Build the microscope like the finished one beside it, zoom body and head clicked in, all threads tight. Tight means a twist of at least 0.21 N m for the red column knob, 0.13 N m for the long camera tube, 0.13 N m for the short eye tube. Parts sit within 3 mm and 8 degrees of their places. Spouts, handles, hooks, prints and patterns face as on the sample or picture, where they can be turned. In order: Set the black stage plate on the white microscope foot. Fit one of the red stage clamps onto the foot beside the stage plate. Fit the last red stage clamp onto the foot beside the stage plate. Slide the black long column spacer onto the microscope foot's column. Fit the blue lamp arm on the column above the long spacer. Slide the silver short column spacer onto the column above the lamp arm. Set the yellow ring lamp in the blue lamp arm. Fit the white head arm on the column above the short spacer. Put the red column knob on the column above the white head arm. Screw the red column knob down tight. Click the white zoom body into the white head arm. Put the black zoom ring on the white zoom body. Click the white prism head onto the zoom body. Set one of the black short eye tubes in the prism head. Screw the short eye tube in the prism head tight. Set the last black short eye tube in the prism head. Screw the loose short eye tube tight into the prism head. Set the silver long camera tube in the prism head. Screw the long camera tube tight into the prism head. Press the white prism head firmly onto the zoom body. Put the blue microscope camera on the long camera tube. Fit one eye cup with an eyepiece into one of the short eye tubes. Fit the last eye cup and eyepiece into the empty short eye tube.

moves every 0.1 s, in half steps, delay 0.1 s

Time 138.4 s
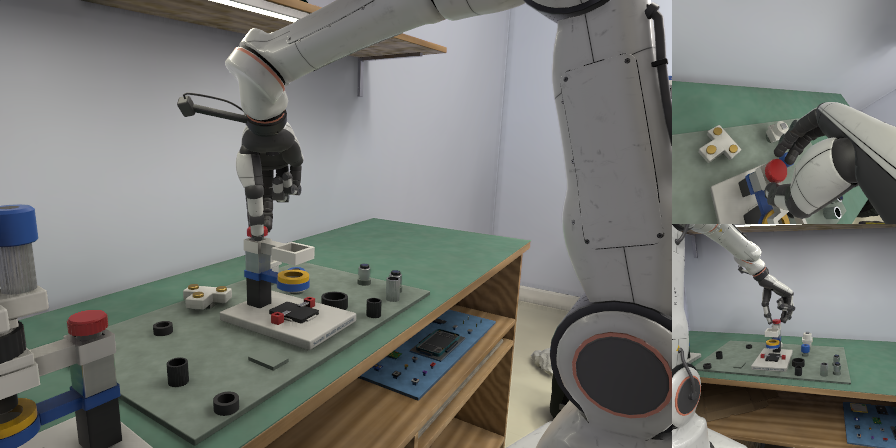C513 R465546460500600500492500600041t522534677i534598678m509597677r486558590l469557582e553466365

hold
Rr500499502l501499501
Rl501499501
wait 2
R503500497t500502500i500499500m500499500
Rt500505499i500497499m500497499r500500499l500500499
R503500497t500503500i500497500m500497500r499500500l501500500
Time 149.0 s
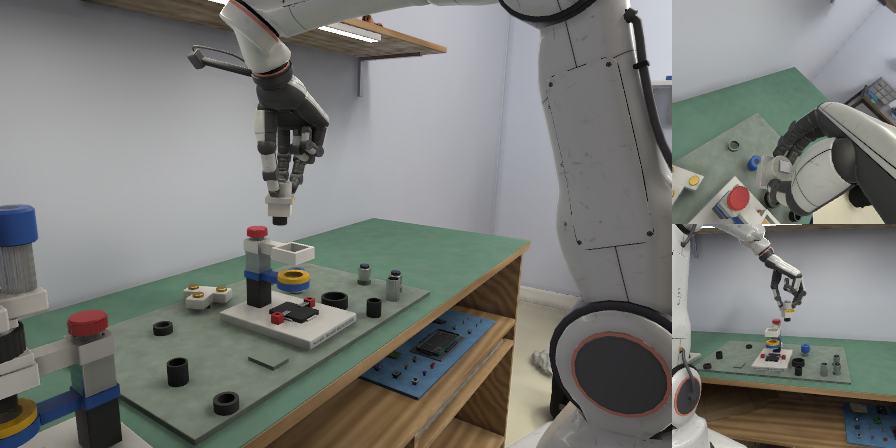C513 R474528466496600502536500593031t521541676i534593678m509593678r486561580l469559572e550467367

R517498459498536499500
R516498457498536499500
R517500457496536499500
R517500459496534499500
R515506463496532499500
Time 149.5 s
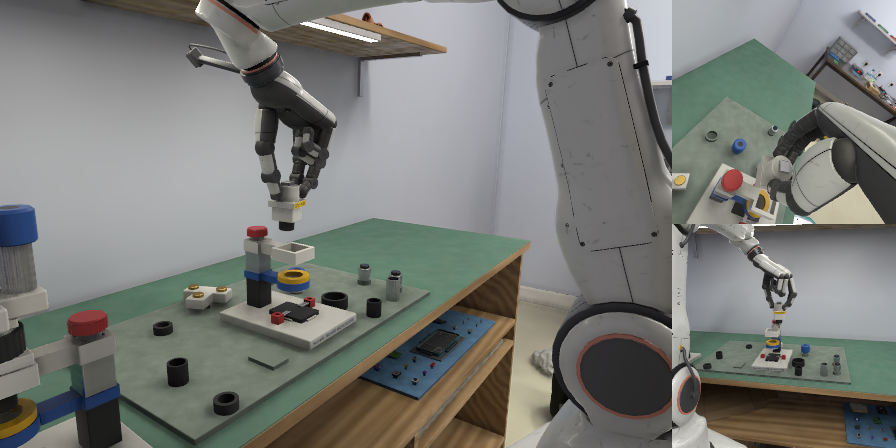C513 R479528455496600502566501575031t521541676i534593678m509593678r486561580l469559572e548467366

R514514467496528499500
R510518478496520499500
R507516486496512499500
R505510493
hold
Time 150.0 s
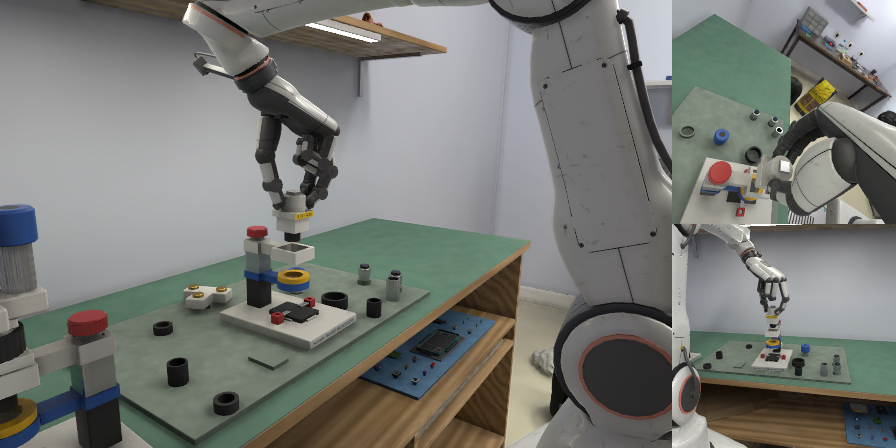C513 R481532448496600502581502559031t521541676i534593678m509593678r486561580l469559572e547468367

hold
hold
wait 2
R504498501
hold
hold
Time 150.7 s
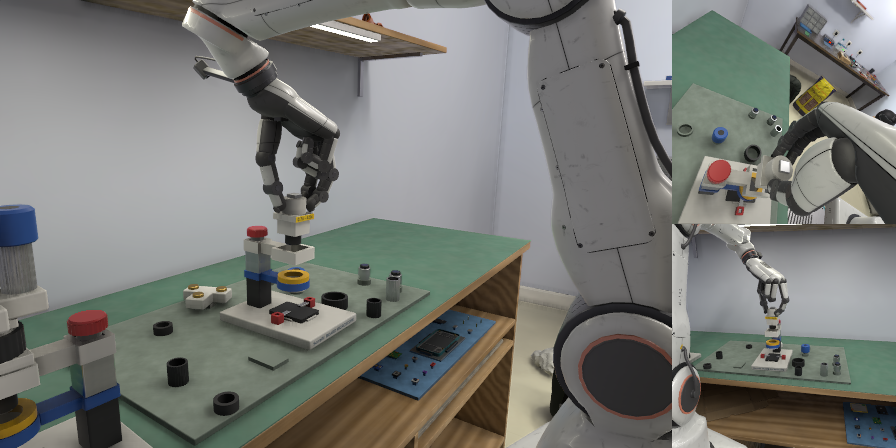C513 R482532448497600501581502558031t521541676i534593678m509593678r486561580l469559572e546468367

hold
R501506496503500499500
R501516496
R501522496
R501522498
R501520498501500498500
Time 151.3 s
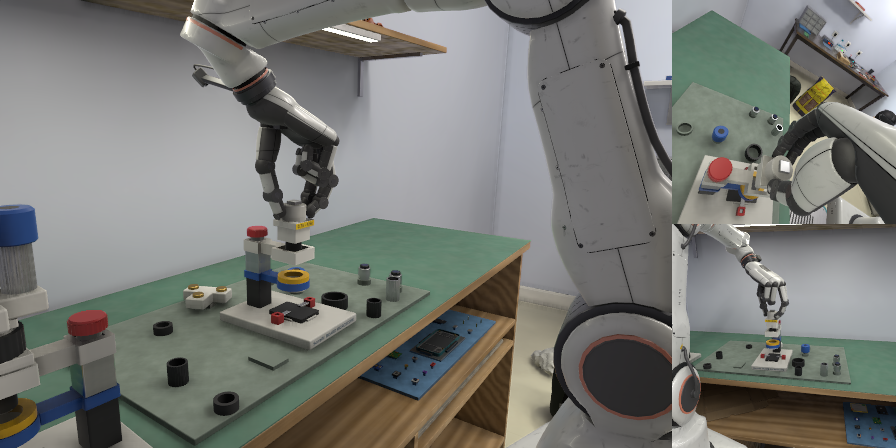C513 R481536447497600502581501558031t521541676i534593678m509593678r486561580l469559572e546468367

R502516501
R502522501
R503530499t503532489
R501526498
R503516499
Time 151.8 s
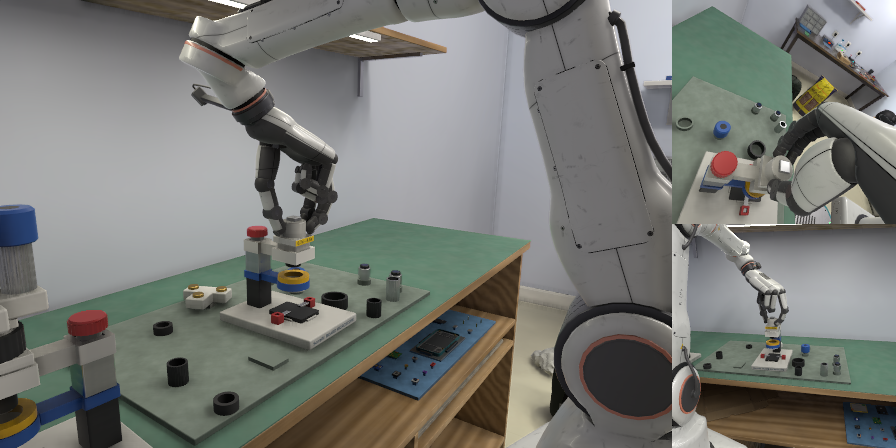C513 R481543447498600502581500558031t521541676i534593678m509593678r486561580l469559572e545468367

R503512499
R502520501t504534488i497483495m499483493
R502528501
R500534500t504535488m499482493
R501538498498500499500t504537487i497483495m499481493
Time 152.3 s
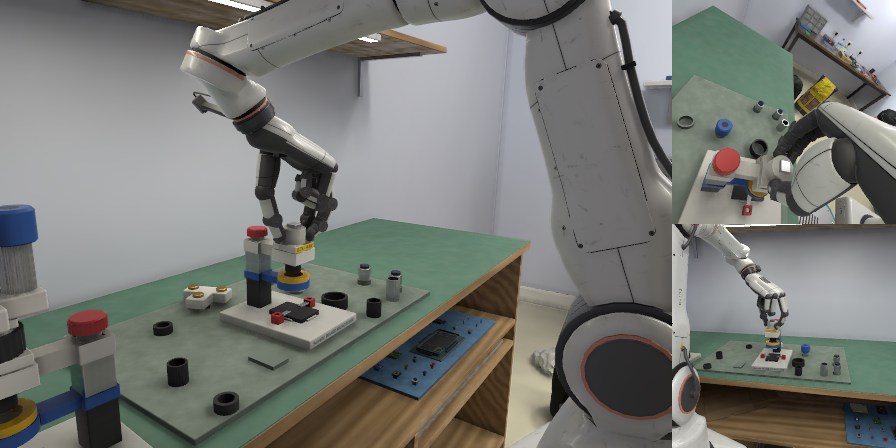C513 R481545447498600503581500558030t521541676i534593677m509593677r486561580l469559572e545468367

R501542498i497482495
R500544500
Rm499481493
Rt505537487
hold
R501542498
R501536498
R501526498
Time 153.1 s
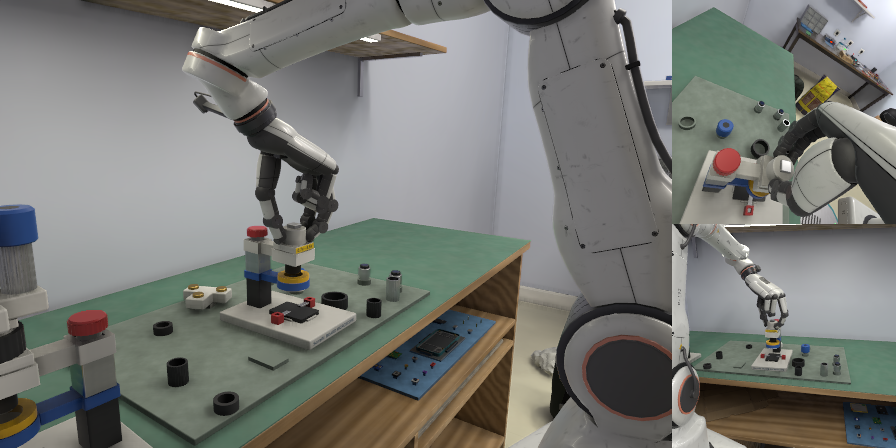C513 R481546447496600504581501559030t520541675i534593677m508592677r486561580l469559572e546468367

R503512499
R503498499
R503492499
R503488499
R503488499t504535488i497483495m500482493
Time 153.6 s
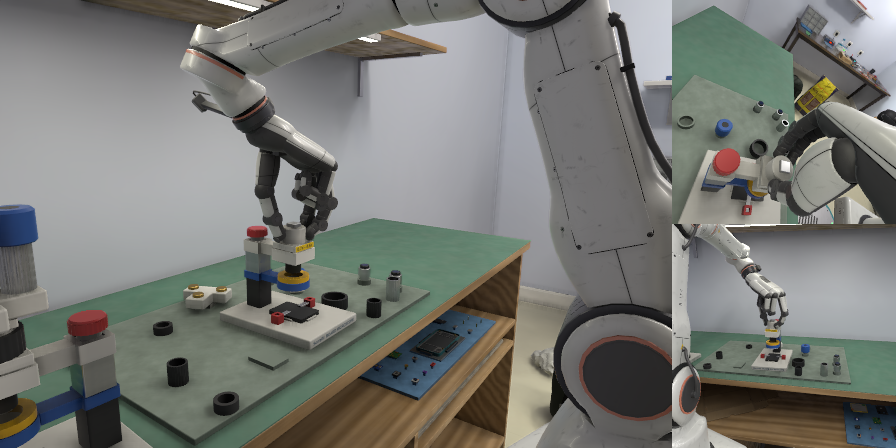C513 R481545447498600502581500559030t521541676i534593678m508592678r486561580l469559572e545468367

Rt504534488i497484495m500483493
Rt503532489i498485495m500484494
Rt503531490
Ri498486496m500485494
R504498499
R504502499t502523493i498490497m500489496
Rt501508498i499496499m500496499
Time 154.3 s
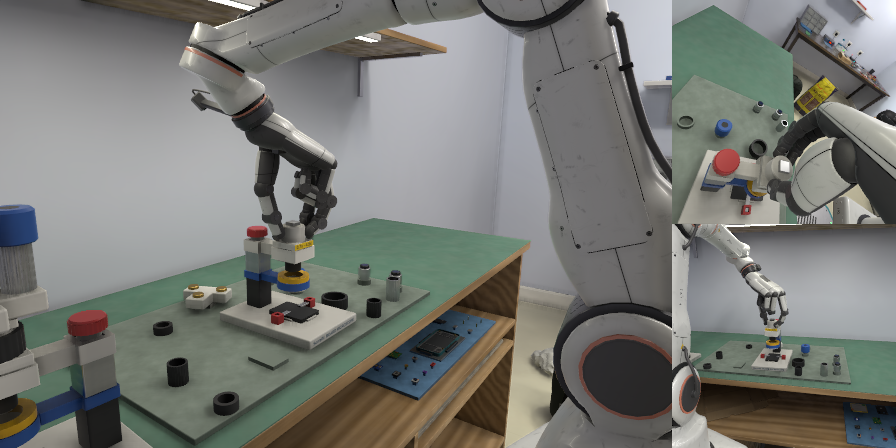C513 R481544447498600502581500559031t521540676i534593678m509592678r486561580l469559572e545468367

R503498499t500499500i500501500m499500500
Rt500499500i500501500m500501500
Rt500499500i500502500m500502500
Rt500499500i500502500m500502500
Rt500495500i500505500m500505500r500499502l500499502
Ri500505500r500500505l500500504
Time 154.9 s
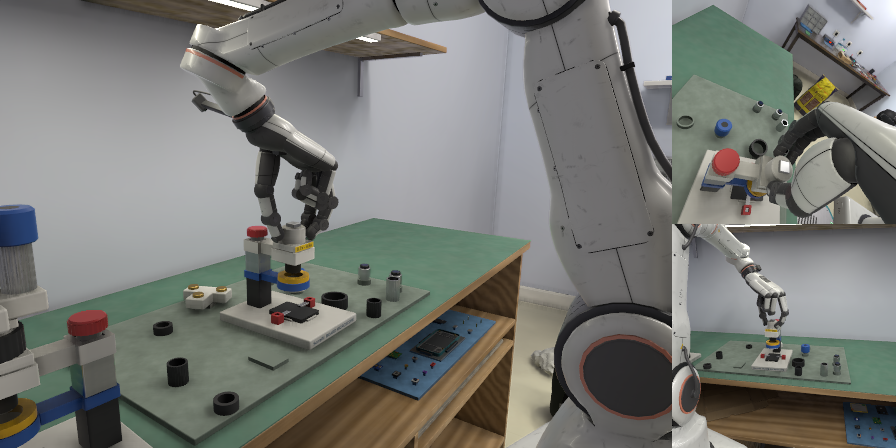C513 R481545447498600502581500558037t521537676i534595678m508595678r486561580l469559572e545468367

Rt500497500i499502500r500498505l501497507
Rr500495506l501499504
Rr500497506l501498506
R503498499r500498505l501499506
Rl501498504
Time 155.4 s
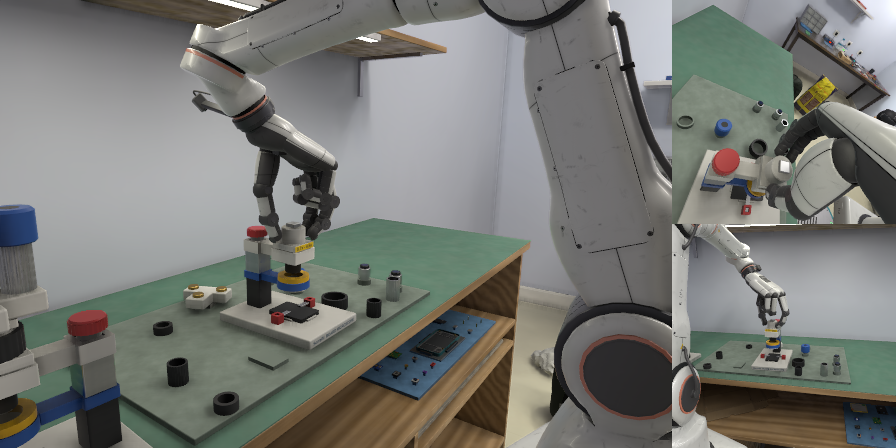C513 R481545447498600502581500558045t521533676i533599678m508599678r486556588l469557579e545468367

Rr500500503l500500502
Rl500500501
R502492501r500501502
R502484501500498500500t500497500i500504500m501503499r500501502
R506468502500494500500t500494500i500507500m501507499
R509456505500488500500m500506500
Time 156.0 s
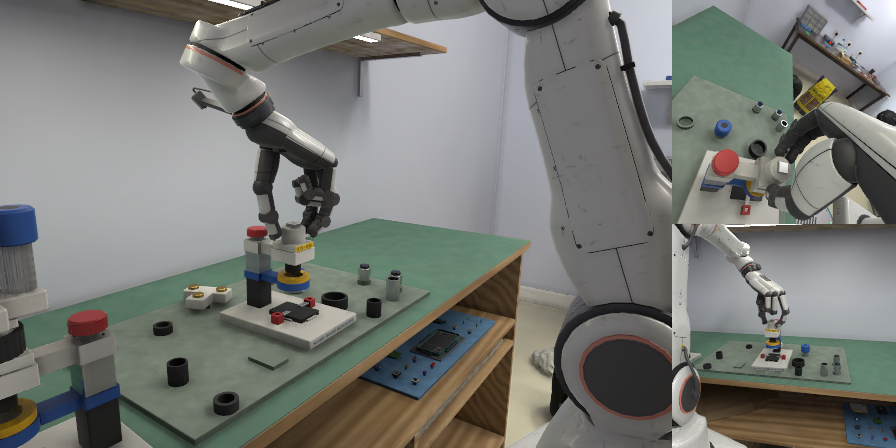C513 R481543447498600502581500559046t521533676i533600678m509600678r486557593l469556584e545468367

R512454508500480500500
R513462511500472500500
R516480514500468500500
R517492517502466501500
R517496517502464501500
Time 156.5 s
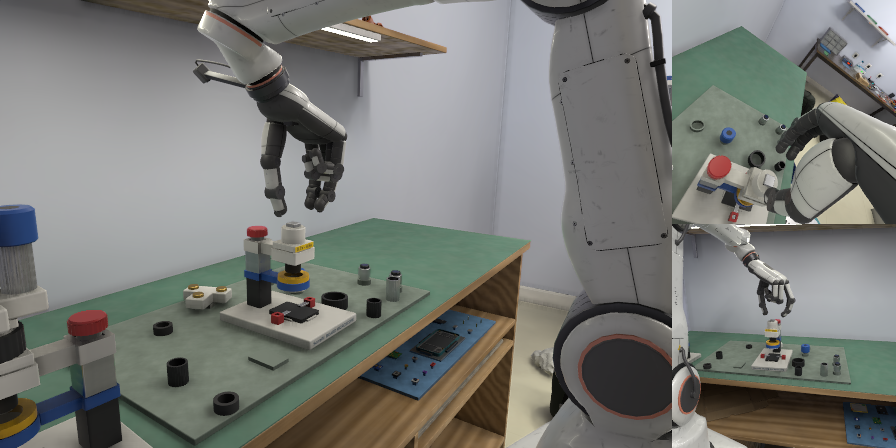C513 R484534450498600501566500575057t521527676i533606678m509606678r486557594l469556585e552466363

R518498515502464501500
R516498514502466501500
R515498516503466499500
R517498517503464499500
R518500515500464500500
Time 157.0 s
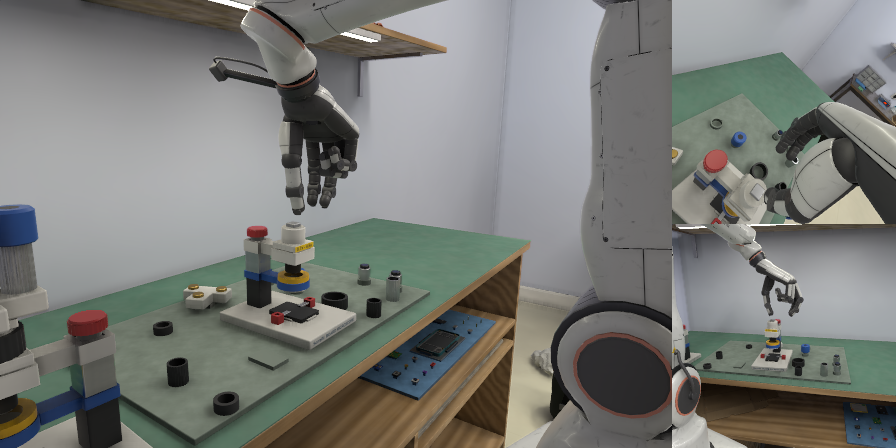C513 R488533455499600501537499593057t521527676i533606678m509606678r486557594l469556585e562464357

R518504515501464503500
R517512517501464503500
R517528517502464501500
R517546517502466501500
R518564515502466501500
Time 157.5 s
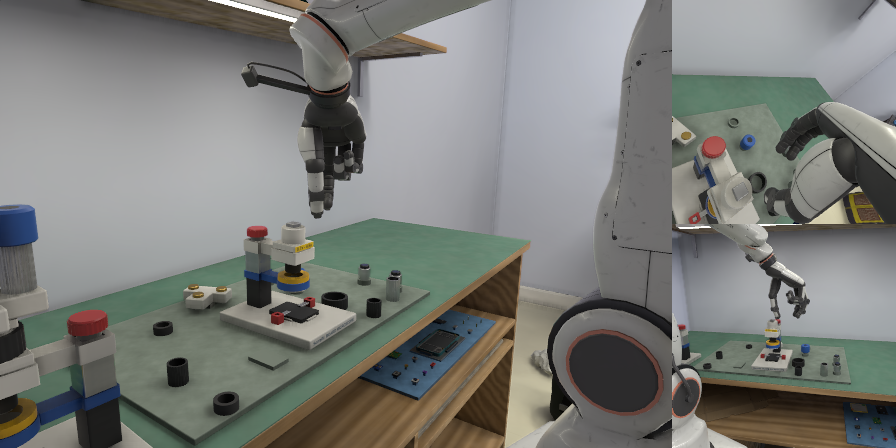C513 R492536459500600501502499600057t521527676i533606678m509606678r486557594l469556585e569464352

R515574516502466501500
R515582516499464502500
R518582515499464502500
R518582515501466503500
R516578514501468503500
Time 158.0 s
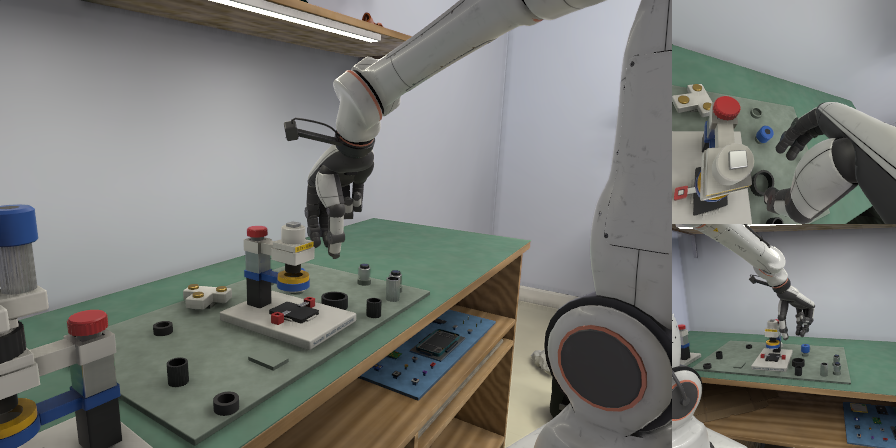C513 R496557464500600500468500595057t521527676i533606678m509606678r486557594l469556585e568464353

R516570514502470501500
R514560514502476501500
R510544508499484502500
R506526502499490502500
R503512499
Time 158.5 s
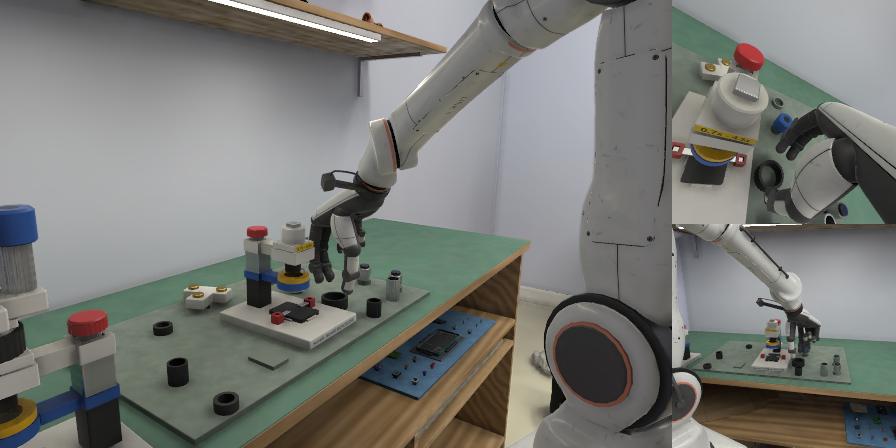C513 R499574468500600500445500583057t521527676i533606678m509606678r486557594l469556585e564464360

R502504501
hold
hold
R501504498
R501510498
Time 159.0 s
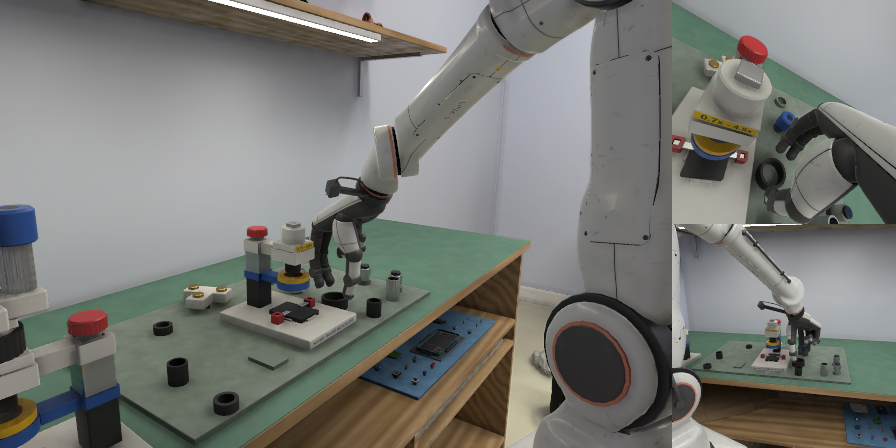C513 R500576468500600500443500582057t521527676i533606678m509606678r486557594l469556585e564464362

R500522500
R500528500t500503500i500498500m500497500
R501524498t500505500i500495500m500495500
R501514498m500495500
R501506498t500504500i500495500m500495500
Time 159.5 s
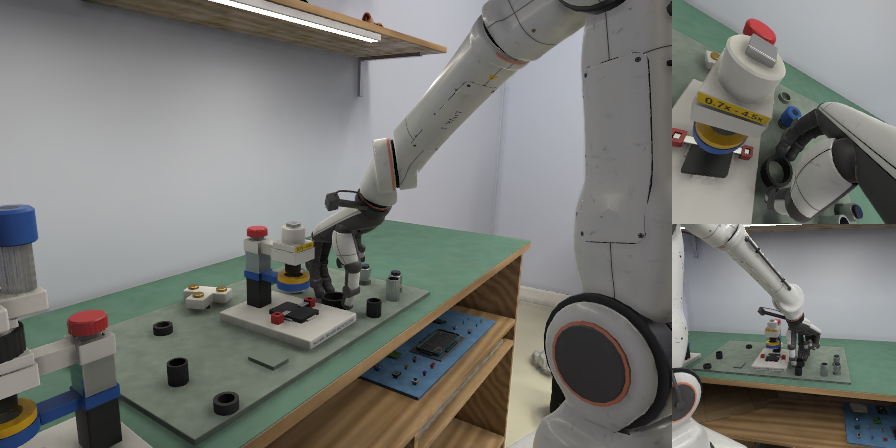C513 R499582468500600500443500582052t521530676i533604678m509603678r486557594l469556585e562465364

Rt500503500i500495500m500496500
Rt500498500i501500500m501500500
Rt501507499i500498499m500497499r500500498l501500499
Rt502516497i499494499m500494498r500500496l501500496
Rt502522495i498490498m499490497r500500496
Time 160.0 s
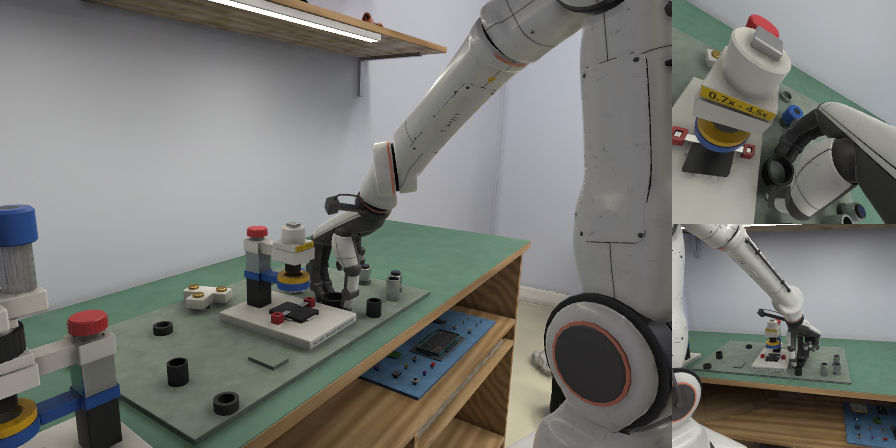C513 R499583468500600500443500582046t521532676i534600678m509599678r486557594l470556584e562465365

R502494501r500500496l501501496
R502486501t501521495i499488497m500489496r500500496l501501496
R500472500r499500496
R500456500m500489497r499501496l500501497
R501438498r500501496l500501497
